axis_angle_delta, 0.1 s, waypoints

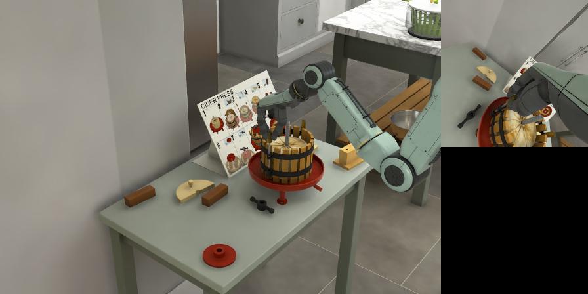R 650 -45 235, 8 1 -100, 100 0 8, 3, tips 19 42 148, 32 64 151, 8 65 150, -13 51 68. Base. Camera -206 1254 1072, 55 -68 -49, -78 -62 -2

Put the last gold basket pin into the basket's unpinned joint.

position: 0.0 0.0 -0.9; rotation: 0.14 -0.33 -0.93 0.9; gripper: 0.0; thumb: 0.1 1.1 -0.3; index: -0.2 -0.6 -0.2; middle: 0.0 -0.5 -0.2; ring: 0.0 0.0 0.1
base: 0.0 0.0 0.0
